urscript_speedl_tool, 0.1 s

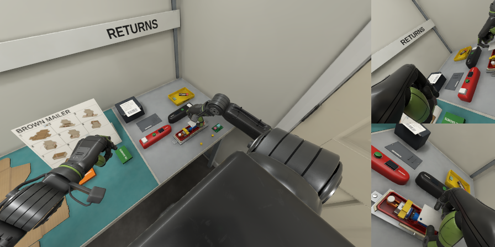R 45 533 429, -1 100 -1, -62 0 78, 22, tips 16 21 107, 17 71 108, 7 45 64, -10 42 57, -22 42 51. L -252 413 215, 6 88 48, -8 48 -87, 0, tips 21 -44 80, 17 -47 124, 6 -44 74, -10 -40 66, -22 -38 60. Base. Head -39 52. Camera 593, 0 78 62, 100 0 0

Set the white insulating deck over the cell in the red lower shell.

speedl(in_tool([-0.004, -0.005, 0.006, 0.00, 0.00, 0.00]), a=5) # right
rq_move(236) # right
set_thumb([0.000, 0.000, 0.000]) # right
set_index([0.000, 0.000, 0.000]) # right
set_middle([0.000, 0.000, 0.000]) # right
set_ring([0.000, 0.000, 0.000]) # right
set_little([0.000, 0.000, 0.000]) # right
speedl(in_tool([0.000, 0.000, 0.000, 0.00, 0.00, 0.00]), a=5) # left
rq_move(255) # left
set_thumb([0.000, 0.000, 0.000]) # left
set_index([0.000, 0.000, 0.000]) # left
set_middle([0.000, 0.000, 0.000]) # left
set_ring([0.000, 0.000, 0.000]) # left
set_little([0.000, 0.000, 0.000]) # left
set_base([0.000, 0.000, 0.00])
set_head([0.00, 0.00])
